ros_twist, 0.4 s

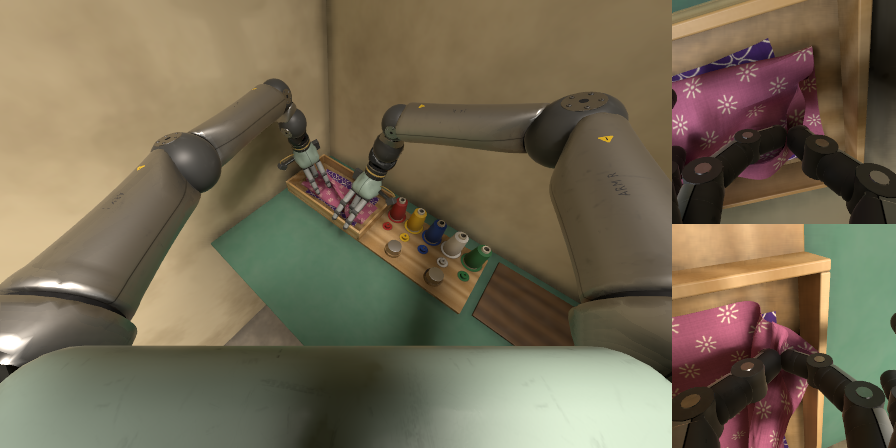R 566 -62 874, -18 31 -94, -71 62 34, 0, tips 0 -10 144, 23 77 145, 0 4 145, -23 77 145. L 737 85 882, 21 -14 -97, 86 51 11, 0, tips 0 10 143, 23 -78 145, 0 -5 145, -23 -78 145. Base. Head 0 56. Camera 125 0 1458, 56 0 -83, 0 -100 0

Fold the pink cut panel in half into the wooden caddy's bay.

right_twist: {linear: {x: 0.015, y: -0.011, z: -0.022}, angular: {x: 0.10, y: 0.13, z: 0.01}}
right_gripper: {position: 0.000}
right_thumb: {thumb_x: 0.000, thumb_y: 0.000, thumb_z: 0.000}
right_index: {index_x: 0.000, index_y: 0.000, index_z: 0.000}
right_middle: {middle_x: 0.000, middle_y: 0.000, middle_z: 0.000}
right_ring: {ring_x: 0.000, ring_y: 0.000, ring_z: 0.000}
left_twist: {linear: {x: 0.007, y: -0.009, z: -0.007}, angular: {x: -0.03, y: -0.02, z: 0.01}}
left_gripper: {position: 0.000}
left_thumb: {thumb_x: 0.000, thumb_y: 0.000, thumb_z: 0.000}
left_index: {index_x: 0.000, index_y: 0.000, index_z: 0.000}
left_middle: {middle_x: 0.000, middle_y: 0.000, middle_z: 0.000}
left_ring: {ring_x: 0.000, ring_y: 0.000, ring_z: 0.000}
cmd_vel: {linear: {x: 0.000, y: 0.000}, angular: {z: 0.000}}
head: {pan: 0.00, tilt: 0.00}
